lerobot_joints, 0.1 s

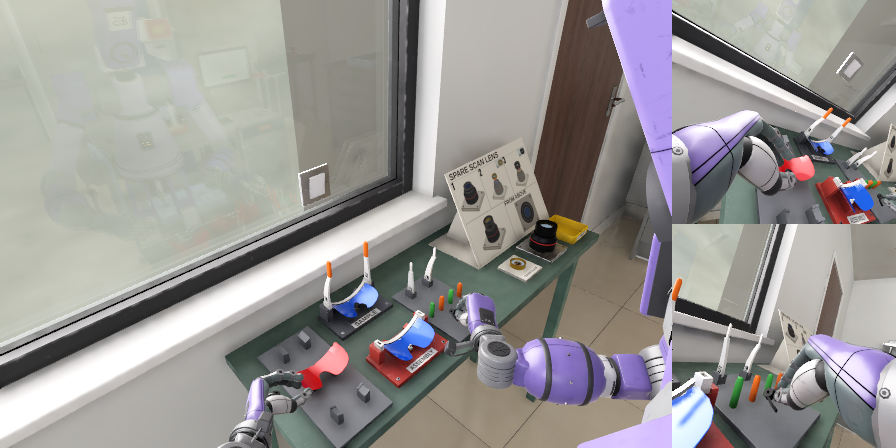R joints 6 25 -24 108 -62 -83 109, 417 -344 52, 57 -45 -68, 19 -74 65, 0, tips 15 41 124, 17 55 125, 6 44 67, -10 42 60. L joints 42 28 -23 76 97 -53 5, 536 82 116, -17 -89 -42, -98 19 0, 16, tips 15 -31 124, 23 -62 125, 6 -62 125, -10 -40 66. Torso joints 509. Base. Camera 137 398 759, 57 -64 -51, -77 -64 -6
{"right_j1.pos": 6.5, "right_j2.pos": 25.1, "right_j3.pos": -23.5, "right_j4.pos": 108.2, "right_j5.pos": -61.7, "right_j6.pos": -83.3, "right_j7.pos": 109.0, "right_grip.pos": 0, "right_thumb_x.pos": 15.2, "right_thumb_y.pos": 40.8, "right_thumb_z.pos": 124.3, "right_index_x.pos": 16.8, "right_index_y.pos": 55.1, "right_index_z.pos": 125.4, "right_middle_x.pos": 6.5, "right_middle_y.pos": 44.2, "right_middle_z.pos": 67.0, "right_ring_x.pos": -10.0, "right_ring_y.pos": 41.7, "right_ring_z.pos": 59.5, "left_j1.pos": 42.0, "left_j2.pos": 28.2, "left_j3.pos": -23.5, "left_j4.pos": 75.7, "left_j5.pos": 96.8, "left_j6.pos": -52.8, "left_j7.pos": 4.7, "left_grip.pos": 16, "left_thumb_x.pos": 14.7, "left_thumb_y.pos": -31.3, "left_thumb_z.pos": 124.2, "left_index_x.pos": 23.2, "left_index_y.pos": -62.3, "left_index_z.pos": 125.0, "left_middle_x.pos": 6.1, "left_middle_y.pos": -61.9, "left_middle_z.pos": 124.8, "left_ring_x.pos": -9.8, "left_ring_y.pos": -39.8, "left_ring_z.pos": 66.3, "t1.pos": 509.3, "forward.pos": 0.0, "left.pos": 0.0, "turn_left.pos": 0.0}

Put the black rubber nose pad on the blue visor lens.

{"right_j1.pos": 4.5, "right_j2.pos": 31.4, "right_j3.pos": -27.3, "right_j4.pos": 107.6, "right_j5.pos": -65.3, "right_j6.pos": -79.6, "right_j7.pos": 107.9, "right_grip.pos": 0, "right_thumb_x.pos": 16.2, "right_thumb_y.pos": 45.8, "right_thumb_z.pos": 122.3, "right_index_x.pos": 17.5, "right_index_y.pos": 49.7, "right_index_z.pos": 123.5, "right_middle_x.pos": 6.5, "right_middle_y.pos": 44.2, "right_middle_z.pos": 67.1, "right_ring_x.pos": -10.0, "right_ring_y.pos": 41.7, "right_ring_z.pos": 59.7, "left_j1.pos": 42.0, "left_j2.pos": 28.2, "left_j3.pos": -23.6, "left_j4.pos": 75.6, "left_j5.pos": 96.7, "left_j6.pos": -52.8, "left_j7.pos": 4.8, "left_grip.pos": 17, "left_thumb_x.pos": 14.7, "left_thumb_y.pos": -31.4, "left_thumb_z.pos": 124.2, "left_index_x.pos": 23.2, "left_index_y.pos": -62.3, "left_index_z.pos": 125.0, "left_middle_x.pos": 6.0, "left_middle_y.pos": -61.5, "left_middle_z.pos": 124.8, "left_ring_x.pos": -9.8, "left_ring_y.pos": -39.8, "left_ring_z.pos": 65.9, "t1.pos": 509.6, "forward.pos": 0.0, "left.pos": 0.0, "turn_left.pos": 0.0}
